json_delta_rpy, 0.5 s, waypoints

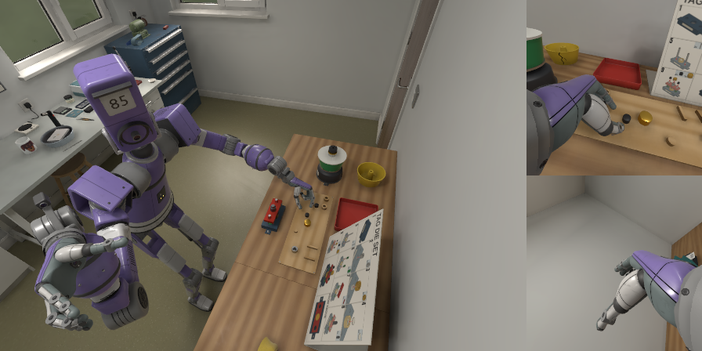R 410 -428 629, 97 20 16, 19 -98 8, 96, tips 15 -12 123, 21 106 124, 4 106 125, -13 107 122. L 596 238 35, 29 -57 -77, -89 -45 0, 19, tips 15 -23 125, 15 -70 125, 6 -44 74, -10 -40 66. Base. Camera 728 -493 1009, -28 63 -72, 94 34 -7

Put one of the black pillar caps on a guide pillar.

{"right": {"position": {"x": 0.3, "y": -0.3, "z": -0.2}}, "left": {"position": {"x": 12.4, "y": -25.6, "z": -19.8}, "grip": 0.18, "thumb": {"thumb_x": 0.0, "thumb_y": -0.9, "thumb_z": 0.0}, "index": {"index_x": -0.1, "index_y": 0.3, "index_z": 0.0}, "middle": {"middle_x": -0.1, "middle_y": -0.1, "middle_z": 0.2}, "ring": {"ring_x": 0.0, "ring_y": -0.1, "ring_z": -0.1}}, "base": {"forward": 0.0, "left": 0.2, "turn_left": 0.0}}
